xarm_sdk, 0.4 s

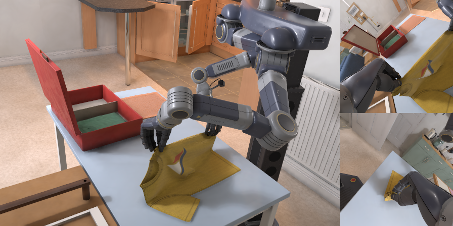R 220 123 92, 0 1 -100, -36 93 0, 0, tips 15 38 125, 20 51 126, 6 49 126, -12 47 122, -28 49 109. L 490 356 201, -1 1 -100, -36 93 1, 0, tips 16 -39 125, 21 -54 127, 3 -51 125, -12 -47 122, -28 -49 109. Base. Camera 654 1175 776, -20 -86 -48, -98 19 6
right.set_servo_cartesian([219.8, 122.9, 92.1, 179.7, 0.1, -158.8])
right.set_gripper_position(0)
right.move_thumb(15.4, 37.6, 125.0)
right.move_index(20.3, 51.4, 125.6)
right.move_middle(6.4, 49.4, 126.3)
right.move_ring(-12.5, 47.4, 122.1)
right.move_little(-28.0, 49.3, 109.3)
left.set_servo_cartesian([489.7, 356.1, 201.1, 179.5, -0.4, -158.7])
left.set_gripper_position(0)
left.move_thumb(15.7, -38.9, 125.4)
left.move_index(21.4, -53.6, 126.6)
left.move_middle(3.0, -50.6, 125.4)
left.move_ring(-12.5, -47.1, 121.9)
left.move_little(-28.0, -49.3, 109.3)
base.move(0.0, 0.0, 0.0)

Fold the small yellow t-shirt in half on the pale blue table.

right.set_servo_cartesian([219.7, 122.1, 88.4, 178.4, 0.1, -158.7])
right.move_thumb(19.7, 75.2, 105.7)
right.move_index(19.0, 32.7, 116.2)
right.move_middle(4.9, 37.3, 119.7)
right.move_ring(-12.5, 47.2, 122.1)
right.move_little(-27.9, 50.0, 109.3)
left.set_servo_cartesian([504.4, 349.5, 172.3, 177.8, -0.3, -159.1])
left.set_gripper_position(4)
left.move_thumb(19.6, -77.6, 105.4)
left.move_index(18.8, -29.3, 115.3)
left.move_middle(4.7, -40.5, 120.0)
left.move_ring(-12.5, -47.8, 121.9)
left.move_little(-27.9, -50.0, 109.3)
